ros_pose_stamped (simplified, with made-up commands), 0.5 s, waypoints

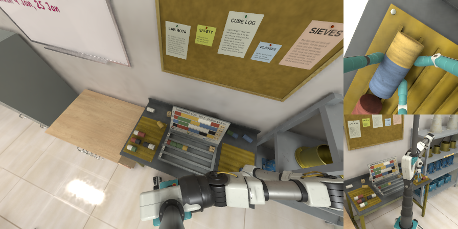R 20 -457 28, 0 0 -100, 87 -50 0, 46, tips 0 -35 199, 21 16 198, -21 16 198. Base. Head -10 59. Camera 38 -25 1191, 51 -8 -86, -17 -99 -1
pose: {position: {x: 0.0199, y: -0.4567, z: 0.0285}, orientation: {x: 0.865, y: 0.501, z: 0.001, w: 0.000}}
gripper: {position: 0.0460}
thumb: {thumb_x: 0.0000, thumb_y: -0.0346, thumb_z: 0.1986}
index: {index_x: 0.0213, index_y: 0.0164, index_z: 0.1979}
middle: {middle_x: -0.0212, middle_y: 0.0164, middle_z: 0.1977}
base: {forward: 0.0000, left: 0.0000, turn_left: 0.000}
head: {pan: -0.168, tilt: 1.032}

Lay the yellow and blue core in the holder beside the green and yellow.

pose: {position: {x: 0.0359, y: -0.4471, z: 0.1005}, orientation: {x: 0.865, y: 0.501, z: 0.001, w: 0.000}}
gripper: {position: 0.0315}
thumb: {thumb_x: 0.0000, thumb_y: -0.0141, thumb_z: 0.1946}
index: {index_x: 0.0139, index_y: -0.0018, index_z: 0.1937}
middle: {middle_x: -0.0139, middle_y: -0.0010, middle_z: 0.1939}
base: {forward: 0.0001, left: 0.0000, turn_left: 0.000}
